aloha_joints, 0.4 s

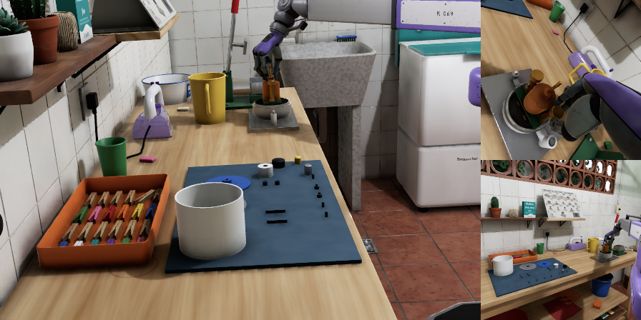R joints 77 90 286 32 -83 -78, 316 -736 144, -7 0 -100, 100 -3 -7, 17, tips 14 31 122, 24 63 123, 6 62 123, -8 31 75, -17 31 66. Torso joints 687. Base. Camera 1371 894 513, -47 -82 -32, -86 51 -6
[1.349, 1.579, 0.286, 0.563, -1.442, -1.357, 0.18, 0.014, 0.031, 0.122, 0.024, 0.063, 0.123, 0.006, 0.062, 0.123, -0.008, 0.031, 0.075, -0.017, 0.031, 0.066, 0.687, 0.000, 0.000, 0.000]

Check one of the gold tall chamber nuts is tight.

[1.311, 1.580, 0.229, 0.355, -1.121, -0.696, 0.01, 0.017, 0.045, 0.117, 0.022, 0.056, 0.121, 0.006, 0.056, 0.120, -0.008, 0.029, 0.069, -0.016, 0.030, 0.060, 0.687, 0.000, 0.000, 0.000]
